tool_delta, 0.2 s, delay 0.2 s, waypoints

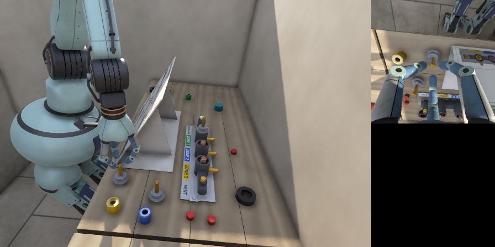R -157 433 473, 0 100 0, 46 0 89, 30, tips 0 -23 147, 20 11 147, -19 11 147. Base. Camera 521, 4 53 85, 100 -8 0

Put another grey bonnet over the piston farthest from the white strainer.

R499500509500500499501i500500500m500500499 B499500500
